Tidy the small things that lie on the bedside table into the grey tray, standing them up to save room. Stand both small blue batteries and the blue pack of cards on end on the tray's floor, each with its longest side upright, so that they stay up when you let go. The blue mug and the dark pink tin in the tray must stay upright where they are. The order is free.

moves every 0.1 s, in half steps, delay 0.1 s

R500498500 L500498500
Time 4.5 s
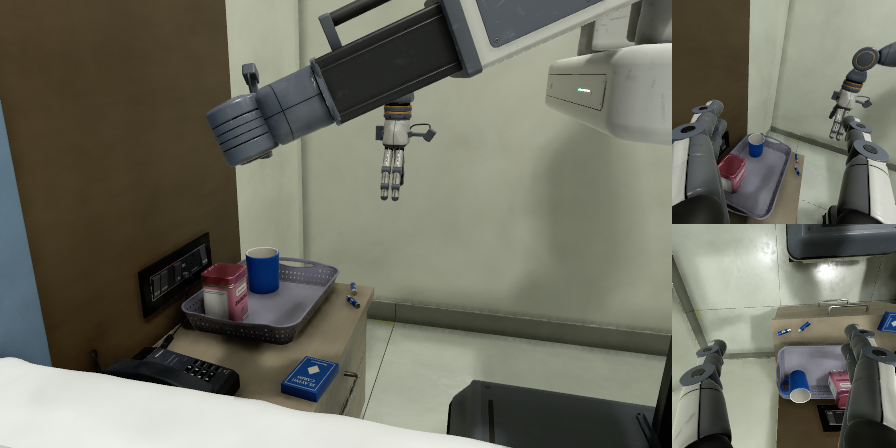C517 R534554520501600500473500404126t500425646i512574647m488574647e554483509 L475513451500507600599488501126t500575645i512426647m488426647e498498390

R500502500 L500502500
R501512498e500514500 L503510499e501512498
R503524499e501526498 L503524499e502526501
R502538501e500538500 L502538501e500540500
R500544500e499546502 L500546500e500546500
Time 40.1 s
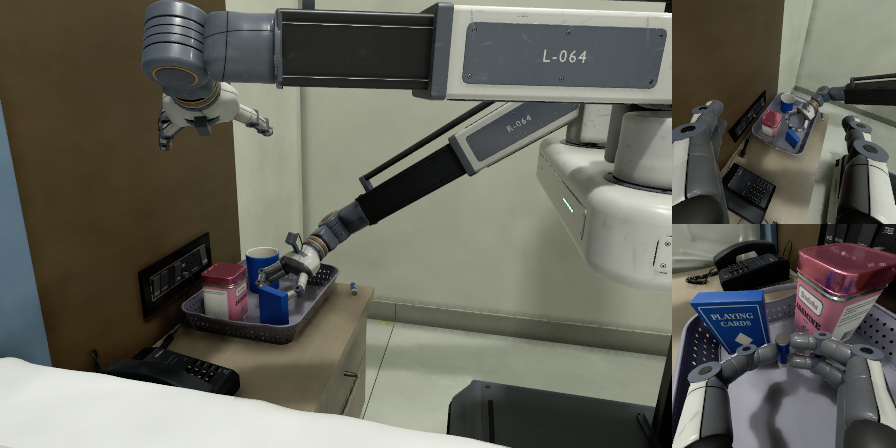C517 R465609491441541431424499564009t500486629i512513630m488511631e519569525 L456515436490545589599494513126t500575645i512426647m488426647e487488383

hold
hold
R500504500504498500500
R500510500510496499500
R501512498512496500500
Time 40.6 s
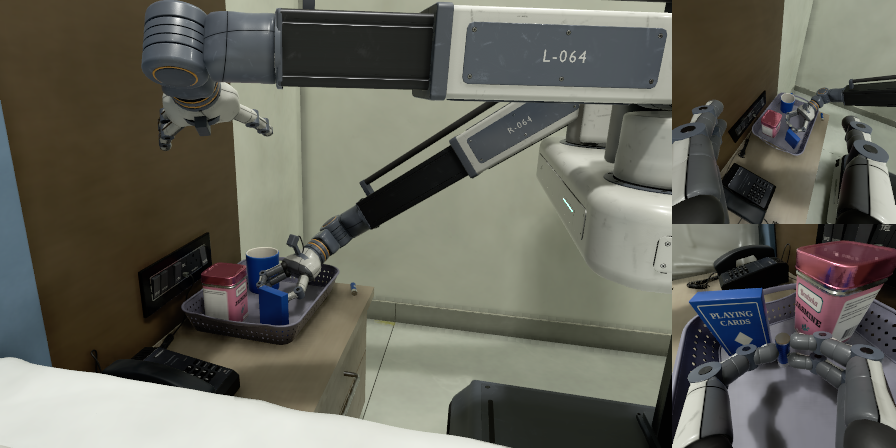C517 R465610491440540430424499565009t500486630i512513630m488511631e520570525 L456515436490545589599494513126t500575645i512426647m488426647e487488383

R501512498509498501500
R501510498
R500506500503500499500
hold
hold
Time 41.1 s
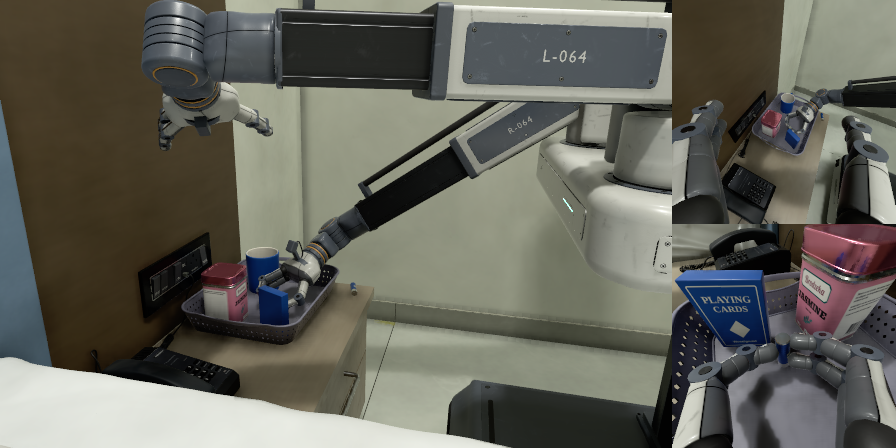C517 R465613491442544432423496563009t500486630i512513630m488511631e519571524 L456515436490545589599494513126t500575645i512426647m488426647e487488383

hold
Rt500502499i500499499m500497499
Rt500500499i500499500m500499500
Rt500498500i500501500m500502500
Rt500497500i500503500m500503500
Rt500496500i500504500m500505500
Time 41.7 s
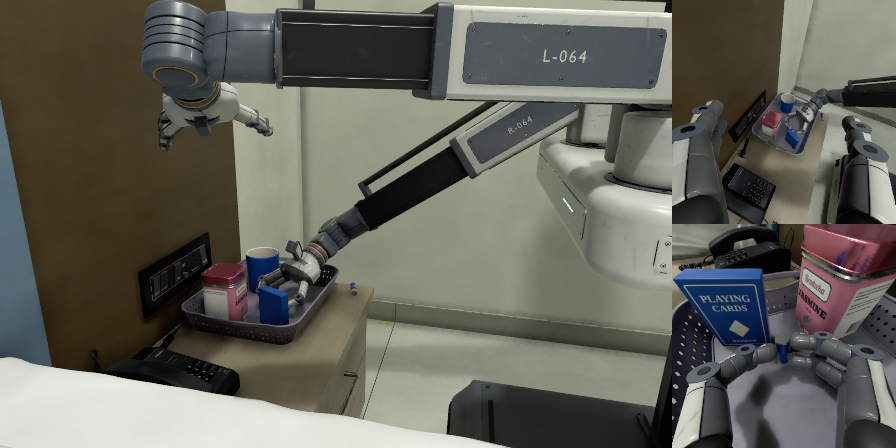C517 R465613491442544432423495563012t500484630i512514630m488513631e519571524 L456515436490544589599494513126t500575645i512426647m488426647e487488383

Rt500493500i500508500m500510500
Rt500494500i500506501
hold
hold
hold
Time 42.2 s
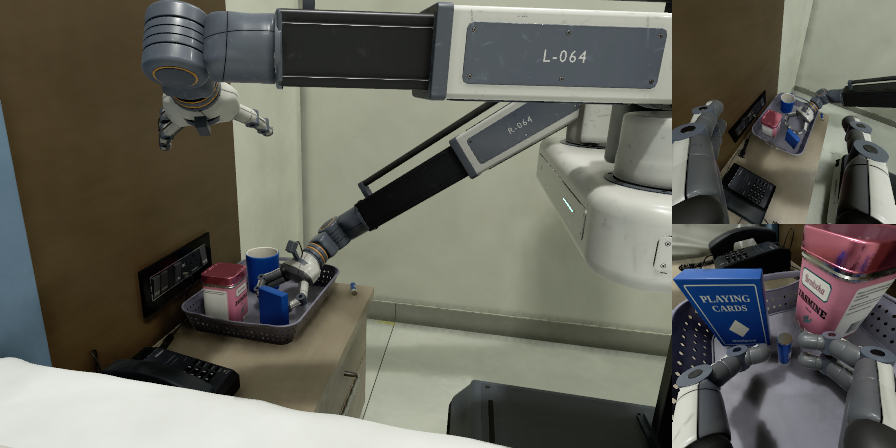C517 R465613491442544432423495563028t500477630i512521631m488522631e519571524 L456515436490545589599494513126t500575645i512426647m488426647e487488383

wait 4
R507488504t500492500i500508500m500507500
R513476513501502498500t500488504i500516507m500515507
R530458528505508492500t500487507
R546446540511514483500
R567444551515522472500
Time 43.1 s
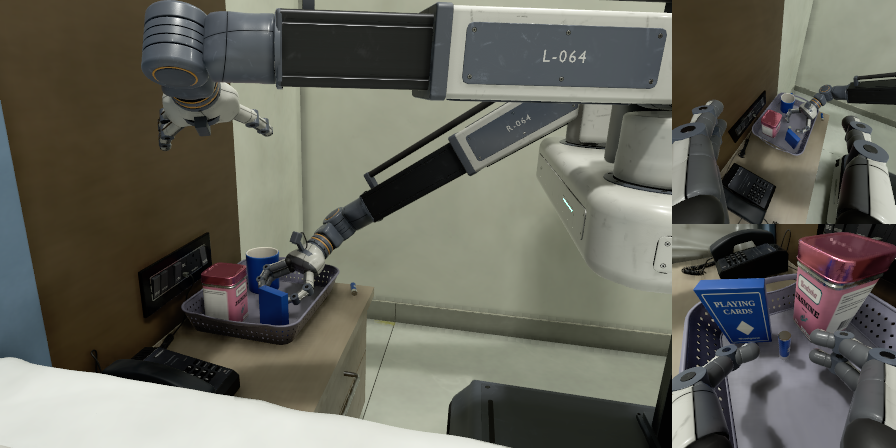C517 R469608495441548435425497566054t500465635i512536637m488536637e522566525 L456515436491544589599494513126t500575645i512426647m488426647e487488383

R582454561518528464500
R593468563521532459500
R597480563521536459500t500500499
R597488563523540460500t500499500
R598498562523542463500
